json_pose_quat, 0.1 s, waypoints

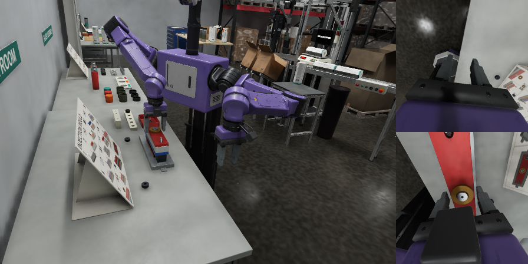R 330 37 122, 0 0 -100, 86 -50 0, 66. L 404 462 178, 0 0 -100, 87 -49 0, 43. Base. Camera 1070 808 635, -73 -52 -44, -61 79 8
{"right": {"position": [0.330, 0.037, 0.122], "rotation": [0.001, 0.867, 0.497, -0.002], "gripper": 0.066}, "left": {"position": [0.404, 0.462, 0.178], "rotation": [0.003, 0.864, 0.504, 0.000], "gripper": 0.043}, "base": [0.000, 0.000, 0.000]}

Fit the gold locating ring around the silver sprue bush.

{"right": {"position": [0.330, 0.037, 0.128], "rotation": [0.001, 0.866, 0.499, 0.000]}, "left": {"position": [0.418, 0.430, 0.169], "rotation": [0.003, 0.840, 0.542, 0.000]}, "base": [0.000, 0.000, -0.001]}
